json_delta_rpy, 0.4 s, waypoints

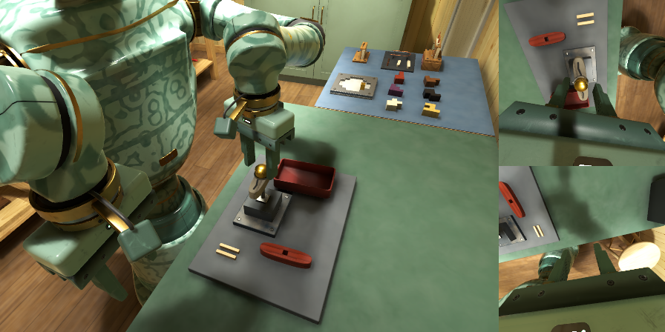R 477 -283 1045, 0 1 -100, 21 -98 -1, 44. L 469 -13 1004, 0 0 -100, -99 13 0, 44. Base. Camera 715 -331 1368, -48 56 -67, 79 60 -6

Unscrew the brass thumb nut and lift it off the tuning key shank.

{"right": {"position": {"x": 0.5, "y": -0.1, "z": -0.3}, "rotation": {"roll": 0.0, "pitch": 0.0, "yaw": -0.5}}, "left": {"position": {"x": 0.6, "y": 0.4, "z": -6.7}, "rotation": {"roll": 0.2, "pitch": 0.1, "yaw": -11.7}}}
